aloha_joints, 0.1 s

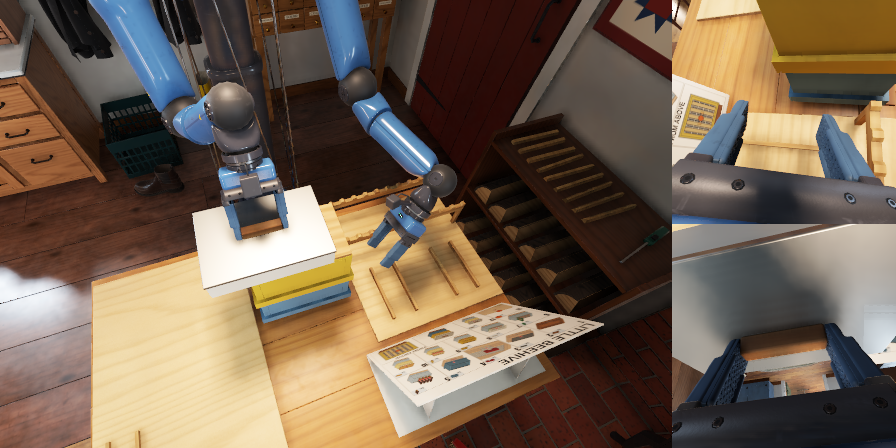R joints -23 17 115 -12 -104 18, 562 -65 364, 50 -2 -87, 2 100 -1, 80. L joints 16 23 63 46 -84 61, 606 198 176, 24 -67 -70, -94 3 -34, 70. Torso joints 829. Base. Camera 945 -75 921, -51 22 -83, 35 94 4
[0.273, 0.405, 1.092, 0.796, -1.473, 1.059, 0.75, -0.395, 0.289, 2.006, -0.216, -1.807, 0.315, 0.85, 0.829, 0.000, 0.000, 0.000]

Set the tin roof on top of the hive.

[0.273, 0.403, 1.096, 0.795, -1.474, 1.060, 0.75, -0.499, 0.310, 1.979, -0.260, -1.818, 0.409, 0.74, 0.829, 0.000, 0.000, 0.000]
